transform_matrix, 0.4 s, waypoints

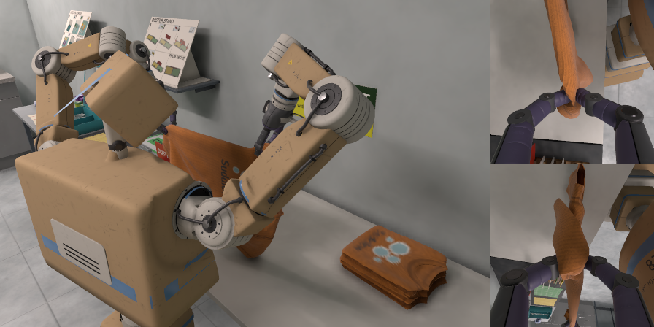R 317 -185 1175, 1 39 -92, -100 3 0, 3, tips 0 -10 144, 0 9 144. L 317 162 1175, 1 -39 -92, -98 19 -9, 1, tips 0 10 144, 0 -7 144. Base. Camera -428 -670 1579, 72 53 -44, 57 -82 -5
right matrix: -0.026 -1.000 0.008 0.317 -0.920 0.027 0.391 -0.185 -0.391 0.002 -0.920 1.175; gripper: 0.003; thumb: 0.000 -0.010 0.144; index: 0.000 0.009 0.144
left matrix: -0.210 -0.978 0.012 0.317 -0.902 0.189 -0.387 0.162 0.376 -0.092 -0.922 1.175; gripper: 0.001; thumb: 0.000 0.010 0.144; index: 0.000 -0.007 0.144
base: 0.000 0.000 0.000

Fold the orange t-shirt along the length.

right matrix: -0.023 -0.999 0.038 0.338 -0.922 0.036 0.385 -0.186 -0.386 -0.026 -0.922 1.135; gripper: 0.000; thumb: 0.000 0.012 0.131; index: 0.000 -0.023 0.123
left matrix: -0.221 -0.975 0.037 0.337 -0.903 0.190 -0.385 0.163 0.368 -0.118 -0.922 1.135; gripper: 0.000; thumb: 0.000 -0.013 0.131; index: 0.000 0.024 0.123
base: 0.000 0.000 0.001
